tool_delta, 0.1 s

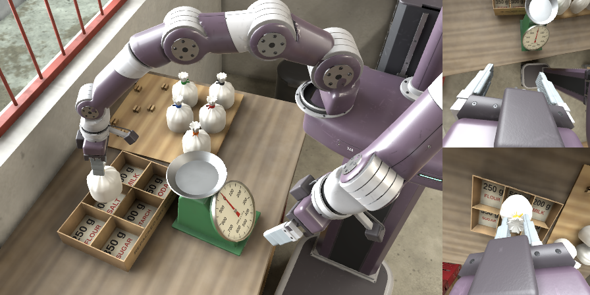R -322 874 713, -14 99 -1, -4 0 100, 31. L 118 665 420, -36 88 30, 63 0 77, 94. Base. Camera 1862, -1 75 66, 100 1 0

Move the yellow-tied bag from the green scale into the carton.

R500500498500500500490 L500500500 B500500500
